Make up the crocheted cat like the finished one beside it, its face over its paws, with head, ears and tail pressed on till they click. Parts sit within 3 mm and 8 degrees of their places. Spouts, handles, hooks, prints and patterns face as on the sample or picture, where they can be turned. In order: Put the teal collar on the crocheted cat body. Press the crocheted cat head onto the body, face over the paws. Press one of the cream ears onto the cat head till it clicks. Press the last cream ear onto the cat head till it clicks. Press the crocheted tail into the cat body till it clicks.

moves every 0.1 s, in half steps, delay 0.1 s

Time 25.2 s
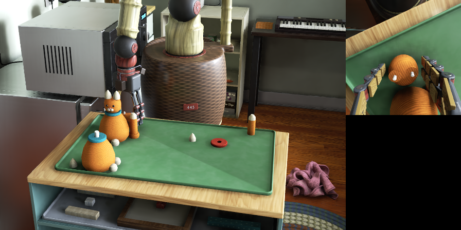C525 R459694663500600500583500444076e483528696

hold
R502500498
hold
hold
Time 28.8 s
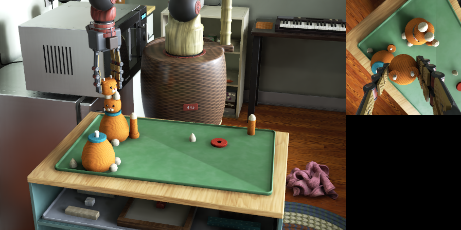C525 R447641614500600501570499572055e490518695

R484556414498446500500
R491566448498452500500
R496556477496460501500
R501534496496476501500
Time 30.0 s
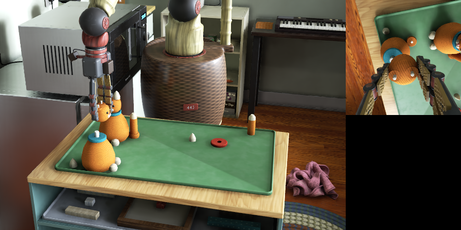C525 R443656597500600500534500594055e484532678

R490530466
R497524483
R503518494
R502514500
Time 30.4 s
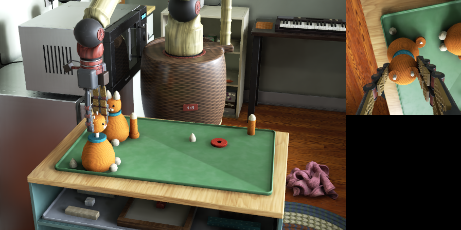C525 R441662591500600500534500594055e482539672

R502514498
hold
R502506498
hold
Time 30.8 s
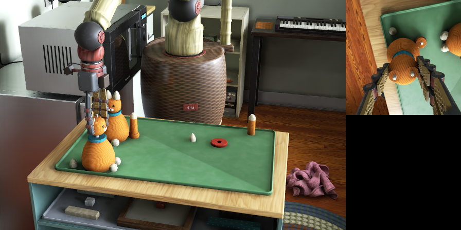C525 R441664591500600500534500594055e481540671

hold
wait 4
R502510500
R502516498
R504520501
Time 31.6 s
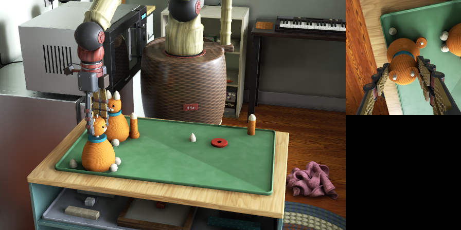C525 R441664591500600500534500594055e481540671

R504522503
R504524503
R505528505
R505534505
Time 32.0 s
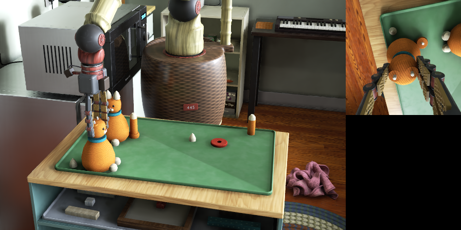C525 R441666591500600499534501594055e481541671

R505532507
hold
R505534507
hold
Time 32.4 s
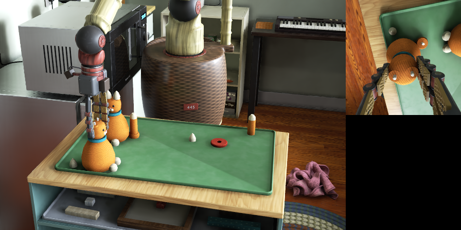C525 R441667591500600499534501594055e481542670

hold
R505522505
R504512503
R504506501
R504500501
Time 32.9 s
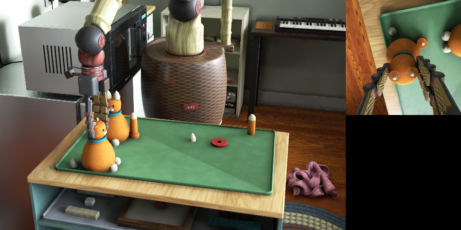C525 R441667591500600500534500594055e481542670

R502498500
hold
hold
R502498500500500500515
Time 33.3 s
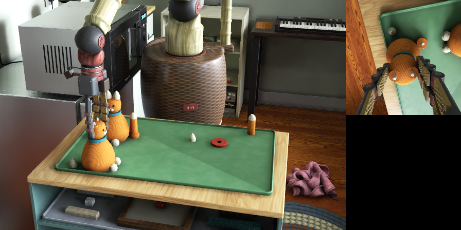C525 R441667591500600500534500594055e481541671

hold
hold
hold
hold
hold
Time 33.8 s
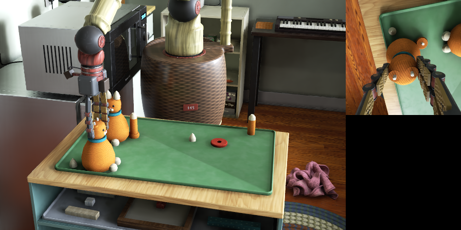C525 R441667591500600500534500594058e481541671

R504498501
hold
R504482501
R502460498
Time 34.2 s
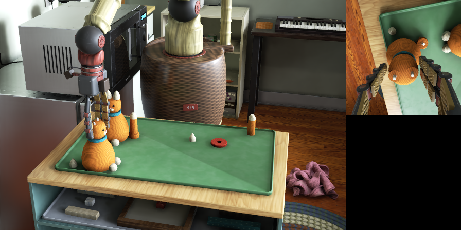C525 R441667591500600500534500594070e481541671

R503444496
R503438496
R503450496
R502476498
